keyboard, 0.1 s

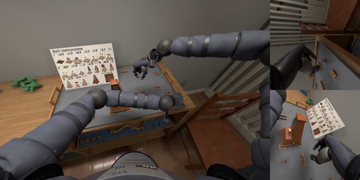R 28 383 427, 0 100 0, -89 0 46, 9, tips 15 30 125, 16 63 125, 6 43 74, -10 40 66, -22 39 59. L 246 527 360, 2 71 71, -100 0 3, 13, tips 15 -27 124, 15 -67 125, 6 -43 74, -10 -40 66, -21 -39 59. Base. Head 0 50. Camera 1410, 0 77 64, 100 0 0

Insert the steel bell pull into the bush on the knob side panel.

L> f6 x1
